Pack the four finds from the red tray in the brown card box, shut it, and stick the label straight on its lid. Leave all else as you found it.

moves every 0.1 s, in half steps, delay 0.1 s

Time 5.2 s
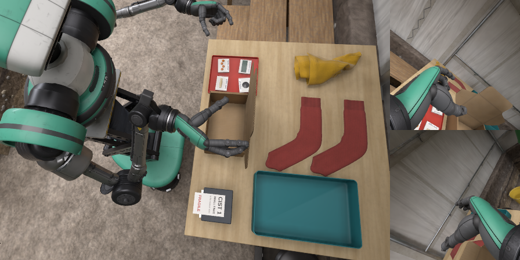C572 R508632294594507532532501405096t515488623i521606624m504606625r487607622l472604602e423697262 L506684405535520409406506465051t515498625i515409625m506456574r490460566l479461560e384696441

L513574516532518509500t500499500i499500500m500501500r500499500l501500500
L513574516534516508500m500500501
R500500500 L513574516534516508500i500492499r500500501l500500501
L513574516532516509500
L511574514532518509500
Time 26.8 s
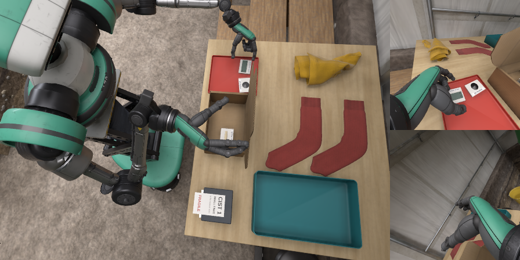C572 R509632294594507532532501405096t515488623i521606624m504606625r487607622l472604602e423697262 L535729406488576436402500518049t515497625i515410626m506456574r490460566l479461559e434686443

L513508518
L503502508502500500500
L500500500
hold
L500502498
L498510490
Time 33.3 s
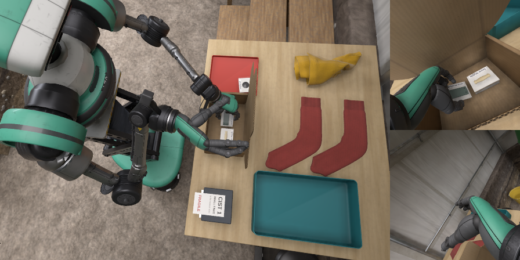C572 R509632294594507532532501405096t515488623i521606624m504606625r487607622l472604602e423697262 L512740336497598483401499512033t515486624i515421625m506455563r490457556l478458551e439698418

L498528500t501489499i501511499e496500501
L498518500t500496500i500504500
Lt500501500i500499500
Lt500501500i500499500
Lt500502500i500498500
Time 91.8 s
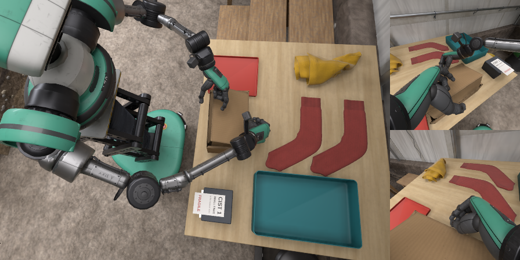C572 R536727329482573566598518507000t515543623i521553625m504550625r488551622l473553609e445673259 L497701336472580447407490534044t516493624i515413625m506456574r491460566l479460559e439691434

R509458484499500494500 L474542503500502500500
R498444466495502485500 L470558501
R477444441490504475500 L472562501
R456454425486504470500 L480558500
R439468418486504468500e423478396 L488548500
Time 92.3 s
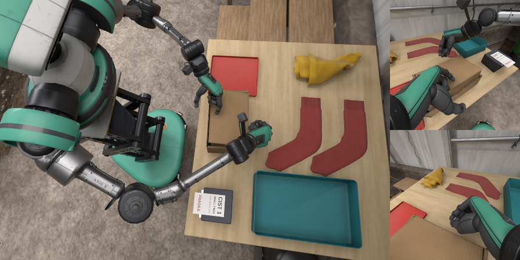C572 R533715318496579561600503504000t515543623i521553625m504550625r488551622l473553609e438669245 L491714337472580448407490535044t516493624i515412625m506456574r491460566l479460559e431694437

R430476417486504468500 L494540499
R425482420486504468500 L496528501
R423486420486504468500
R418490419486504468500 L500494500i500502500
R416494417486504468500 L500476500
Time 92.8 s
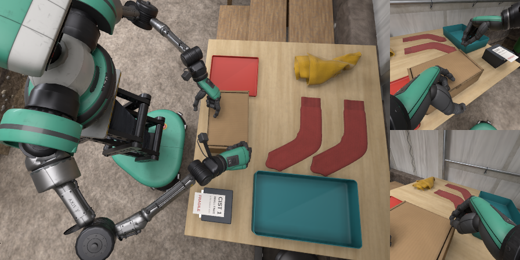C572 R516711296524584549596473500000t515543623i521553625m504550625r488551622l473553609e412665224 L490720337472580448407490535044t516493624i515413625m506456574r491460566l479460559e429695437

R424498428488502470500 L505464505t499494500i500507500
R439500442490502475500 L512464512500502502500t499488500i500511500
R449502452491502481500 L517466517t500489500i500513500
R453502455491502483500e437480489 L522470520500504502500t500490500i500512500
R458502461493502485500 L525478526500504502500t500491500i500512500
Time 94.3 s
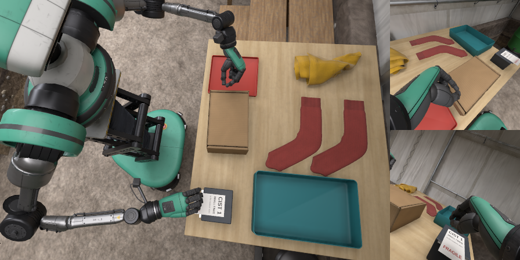C572 R479708254571566526567426504000t515543623i521553625m504550625r488551622l473553609e346685246 L514705362458577452413481545000t516464624i516443625m506456574r490460566l478461559e442683439

R473500472496502487500 L527494528
R490498488t500502499
hold
L500500498
L500500500
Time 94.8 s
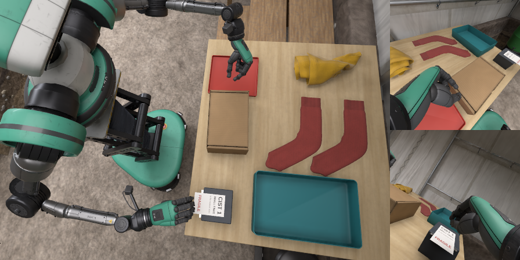C572 R475708250575562523563423505000t515543623i521552625m504550625r488551622l473553609e343689254 L517704366457577453413480545002t515466625i516441625m506456574r490460566l478461559e444682438

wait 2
R502498500
hold
L500500500500502502500
hold
L500498500500500500500
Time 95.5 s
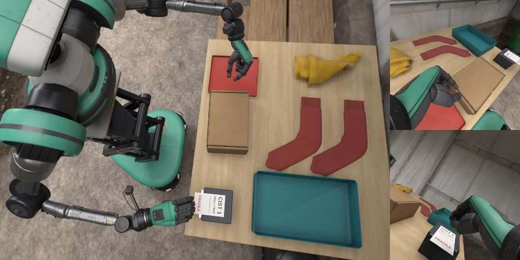C572 R475708251575562524563423505000t515543623i521552625m504550625r488551622l473553609e344689253 L517704366456577453414479546002t515466625i516441625m506456574r490460566l478461559e444682438

hold
Rt500499501i500504502m500501501
Rt500486503i501517504m500509503r501495495l501498499
Rt498466504i502533503m500529505r503484476l507488489
Rt501460501i502544497m501548501r503486457l509482469
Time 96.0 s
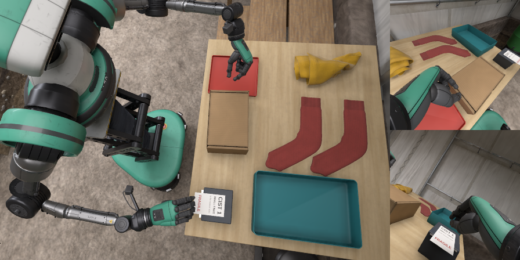C572 R475708251575562524563423505010t514535626i522564629m504556627r488547618l474551608e344689253 L517704366457577453413479546002t515466625i516441625m506456574r490460566l478461559e444682438

Rt501462497i501532496m502544497r501497455l504489458
Rt501475495r500504474l499501467
Ri500510497l499504483
Rr500500498
Rr499502497l500500497
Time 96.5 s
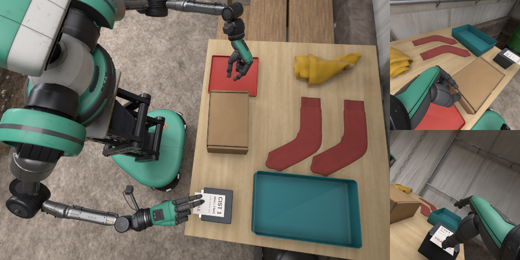C572 R475708251575562524563423505096t515489623i523603625m506606625r491538569l479539562e344689253 L517704366457577453413479546002t515466625i516441625m506456574r490460566l478461559e444682438

Rm500501500
hold
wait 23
R498506500500504500500t500510502i500496501m500496500
R496514501500508500500t500515502i500491501m500490500
R494520501500512500500t500516501i500490500m500488500
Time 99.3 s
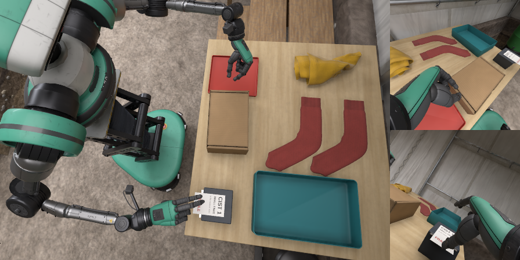C572 R475709250575562522563423503087t515496624i523597627m506602625r490540566l479539559e343690255 L517704366457577453413479546002t515466625i516441625m506456574r490460566l478461559e444682438

R494520501500512498500t500512500m500488500
R496520501500512498500t500510500i501498498m500488500
R496520501500510500500t500512500i501495499m500488500
R496520501500510500500t500514500i500490500m500488500
R494520501500512500500i500489500m500488500
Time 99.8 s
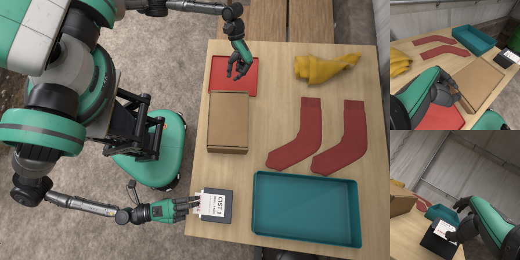C572 R474715250577562514563422497052t515517625i524586626m506582626r490540566l479539559e342693263 L517704366457577453413479546002t515466625i516441625m506456574r490460566l478461559e444682438

R496518501500512500500t500509500i500489500m500488500
R498518500500508500500t500508500i500489500m500488500
R500520498500506500500t500502500i500488500m500494500
R502520500500506500500t500503500i500494500m500495500
R502518502t500502500i500494500
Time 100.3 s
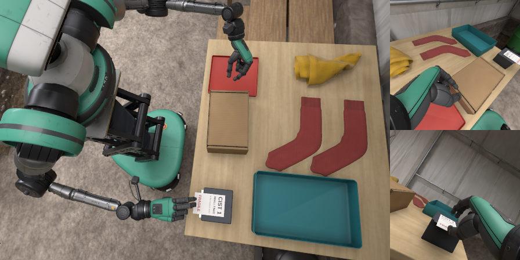C572 R473720250578562508562422492027t515526625i524569626m506567626r490540566l479539559e342696271 L517704366457577453413479546002t515466625i516441625m506456574r490460566l478461559e444682438

R504516501t500505499i500498499m500497499r500500499
R504516499t500501500i500497500m500499500r501500500
R506516499
R508516499t500499500i500499500
R510514498
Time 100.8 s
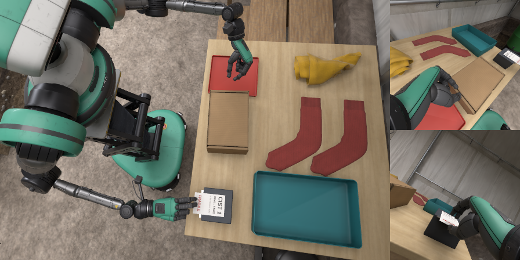C572 R475724250578562507562422491022t515528625i524566626m506565626r491540566l479539559e345699273 L517704366457577453413479546002t515466625i516441625m506456574r490460566l478461559e444682438

R512510498r499500500
R510510498
R506504499
hold
hold
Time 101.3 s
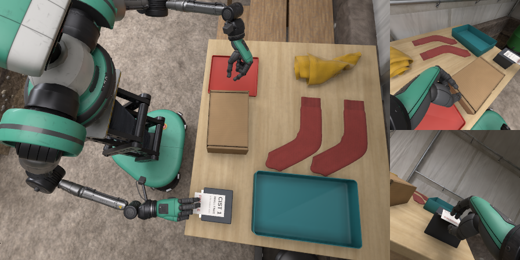C572 R477726249578562507562422492022t515528624i524565625m506565626r490540566l479539559e347700272 L517704366457577453413479546002t515466625i516441625m506456574r490460566l478461559e444682438

R500500500t500502500i500497500m500497500
Rt500505500i500495500m500494500
Ri500495500
Rt500504500i500495500m500494500
Rt500504500i500495500m500494500
Rt500504500i500495500m500494500
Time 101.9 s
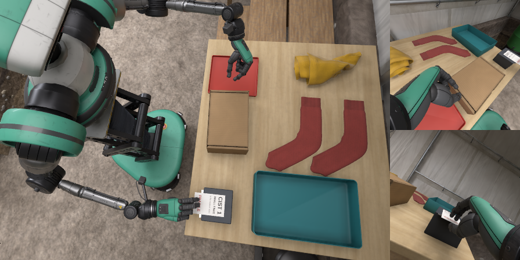C572 R477726249578562507562422491010t515533624i524559625m506558626r490540566l479539559e347700272 L517704366457577453413479546002t515466625i516441625m506456574r490460566l478461559e444682438

Rt500504500i500495500m500494499
Rt500504500i500494500
Rt500502499i500499499m500498498
Rt501507497i499498498m500495497r500501498l500500499
Rt501512495i498497497m500493496r500500497l500500497
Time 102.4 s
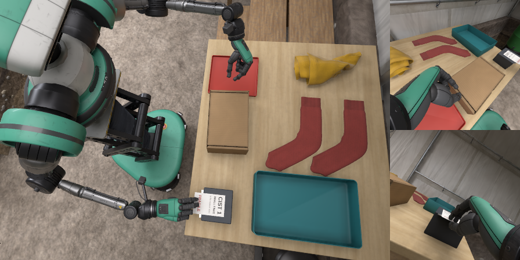C572 R477726249578562507562422492002t515536624i524552625m506554626r490540566l479539559e347700272 L517704366457577453413479546002t515466625i516441625m506456574r490460566l478461559e444682438

Rt501513495i499496498m500492496l501500497
Rt501512496m499491496r500500497
Rr500500497l501501498
Rt501510497l501501498
Rr500500497l500500498
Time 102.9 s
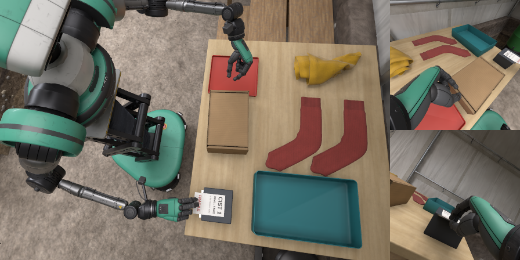C572 R477726249578562507562422492000t515539623i523552624m506554626r490540562l479540555e347700273 L517704366457577453413479546002t515466625i516441625m506456574r490460566l478461559e444682438

Rl500500498
R500502500r500501497l500500498
R502492500
R504478499r500501498l500501498
R506468499
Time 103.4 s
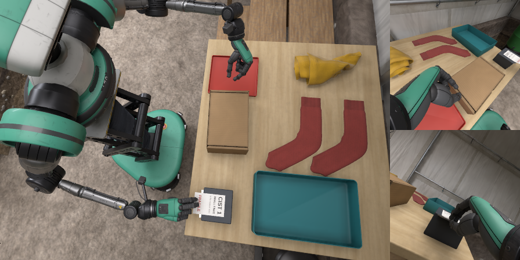C572 R477725249578562507562422492000t515540623i523551624m506553625r490541558l479540553e346699271 L517704366457577453413479546002t515466625i516441625m506456574r490460566l478461559e444682438

R508462499
R512458498i499496499r500501499l500501499
R513454496
R515450495498502500500
R514446498t501510497i499494498m500495498r499502499
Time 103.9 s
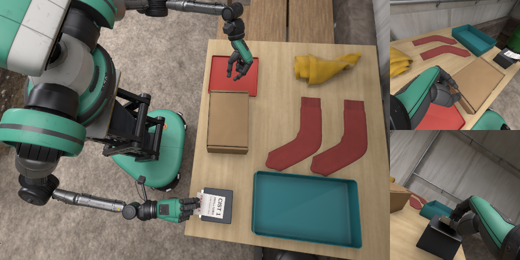C572 R480714249578562507562422492000t515540623i523552624m506551624r490542556l478542551e346693258 L517704366457577453413479546002t515466625i516441625m506456574r490460566l478461559e444682438

R510438500
R506434509
R511448541500498498500
R519468572499498496500e524486465
R527480597499498494500e538506475
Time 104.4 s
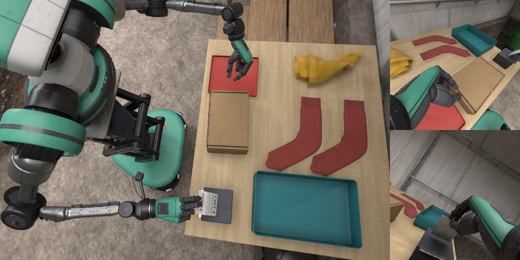C572 R483700254578562507562422492000t516540624i524551624m506551625r490543556l478542551e348683243 L517704366457577453413479546002t515466625i516441625m506456574r490460566l478461559e444682438

R529484607499498492500e551520481
R530488610499498494500e559532489
R530490610499498494500e565542503
R532488612501496494500 L500498500
R530488612501496494500
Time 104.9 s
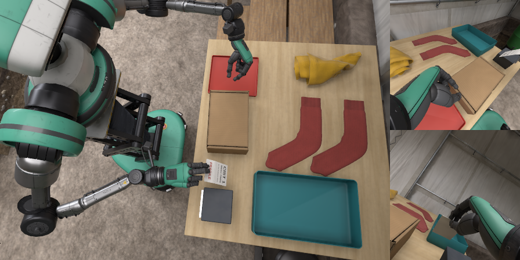C572 R491697281581558508558419493000t516540624i524551624m506551625r490543556l478542551e363692242 L517704366457577453413479546002t515466625i516441625m506456574r490460566l478461559e444682438

R530490612499496496500
R530490612499498494500e565558559
R532492612499496494500
R530490612501496494500
R528490609501496496500
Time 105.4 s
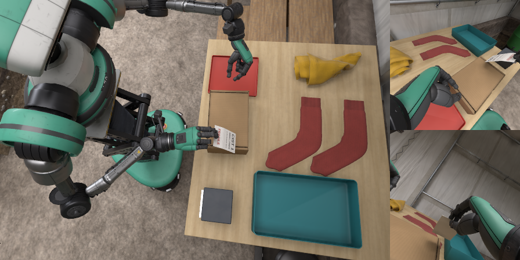C572 R499694310584554509555416495000t516540624i524551624m506551625r490543556l478542551e379707259 L517704366457577453413479546002t515466625i516441625m506456574r490460566l478461559e444682438

R526492601499496496500t500511496i498493497m499494497e550530574
R520494578499496496500e540518556
R513496550e525510538
R506498523e512504520
R501498508e505500505
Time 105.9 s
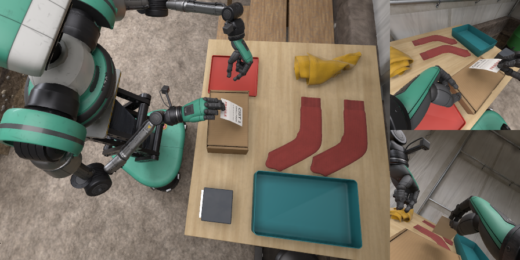C572 R504693331585552511552415496000t515540624i524551624m506551625r490543556l478542551e388712272 L517704366457577453413479546002t515466625i516441625m506456574r490460566l478461559e444682438

hold
hold
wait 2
R500500498
hold
R500500498
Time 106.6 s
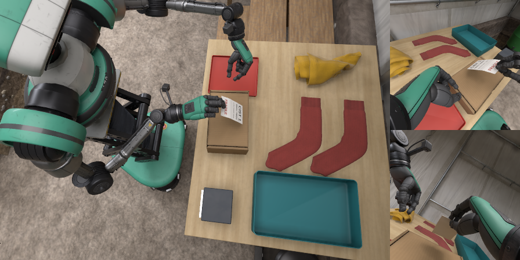C572 R505693331585552511552415496000t515540624i524551624m506551625r490543556l478542551e388711272 L517704366457577453413479546002t515466625i516441625m506456574r490460566l478461559e444682438

hold
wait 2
R498516498503502493500
R494532499506504487500 L499500496
R492542501506502487500 L503502481500504500500
R492540503504500489500 L507502460500508500500
